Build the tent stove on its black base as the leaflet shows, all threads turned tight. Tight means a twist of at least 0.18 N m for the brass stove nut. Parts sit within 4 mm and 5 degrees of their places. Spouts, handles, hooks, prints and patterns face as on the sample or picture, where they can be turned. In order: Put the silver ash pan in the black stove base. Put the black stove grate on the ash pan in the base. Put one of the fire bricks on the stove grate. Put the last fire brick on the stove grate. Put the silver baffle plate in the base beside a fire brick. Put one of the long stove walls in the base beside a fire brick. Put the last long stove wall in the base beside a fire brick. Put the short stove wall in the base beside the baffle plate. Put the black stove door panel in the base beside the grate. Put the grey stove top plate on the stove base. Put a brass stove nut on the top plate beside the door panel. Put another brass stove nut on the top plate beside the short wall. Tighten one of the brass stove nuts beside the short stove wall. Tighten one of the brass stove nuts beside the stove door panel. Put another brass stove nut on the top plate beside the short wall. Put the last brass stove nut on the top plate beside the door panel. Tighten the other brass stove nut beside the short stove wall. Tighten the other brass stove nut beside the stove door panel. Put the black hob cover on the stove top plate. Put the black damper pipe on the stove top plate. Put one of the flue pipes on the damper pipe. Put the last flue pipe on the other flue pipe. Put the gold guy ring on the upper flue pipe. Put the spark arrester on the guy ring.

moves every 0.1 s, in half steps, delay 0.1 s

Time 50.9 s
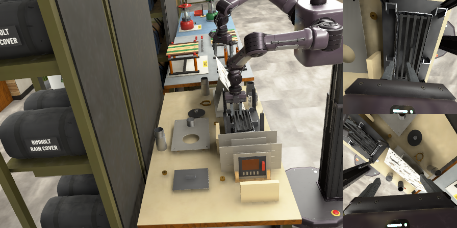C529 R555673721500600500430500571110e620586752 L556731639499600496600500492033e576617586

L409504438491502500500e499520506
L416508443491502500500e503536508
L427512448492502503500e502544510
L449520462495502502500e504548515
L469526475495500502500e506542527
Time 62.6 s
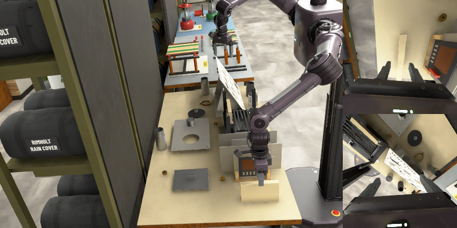C529 R554673720500600500430500571110e620586752 L561738510500600500507499600050e621622515

hold
hold
L500498504
L499498506
hold
hold
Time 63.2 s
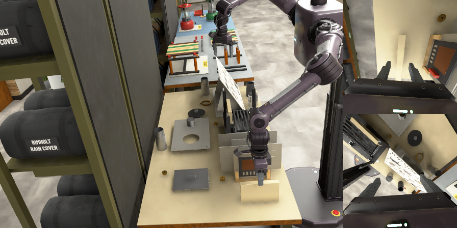C529 R554673720500600500430500571110e620586752 L561738511500600500507500600050e621622515

hold
L504510500500498500500
L504526500
L502536501499498502500
L502540501
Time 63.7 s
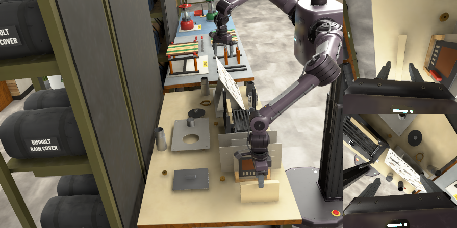C529 R554673720500600500430500571110e620586752 L561742510500600500506500600050e619624515

L504534502
L504524502
L502512501
hold
hold
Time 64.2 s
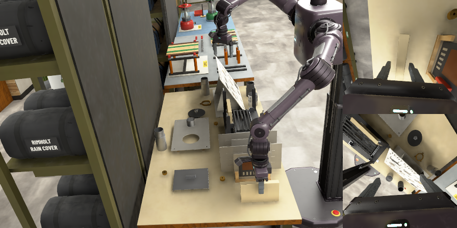C529 R554673720500600500430500571110e620586752 L561750510500600500505500600050e616628518

L503498503500500500460
L503498503500500500460
L502498501500500500460
L502496501
L504498502500500500463
L502498501
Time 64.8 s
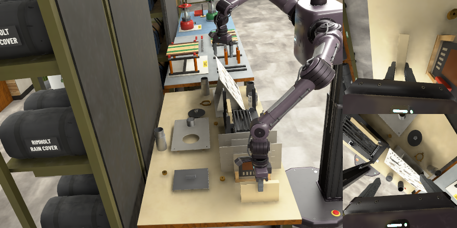C529 R554673720500600500430500571110e620586752 L561750510500600500506500600020e616628518

hold
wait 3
L502474501500502500500
L501444503500506500500
L499412506500512500500
L499390513500522500500
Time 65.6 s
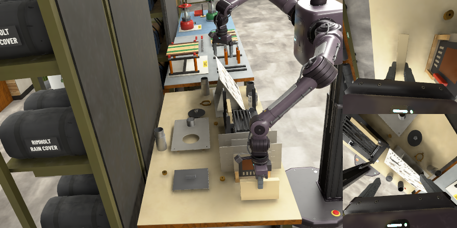C529 R554673720500600500430500571110e620586752 L561744510500600500508500600020e619625516

L495378526500526500500
L489380539500528500500
L483386554500528500500
L476396568500528500500
L472410584500528500500
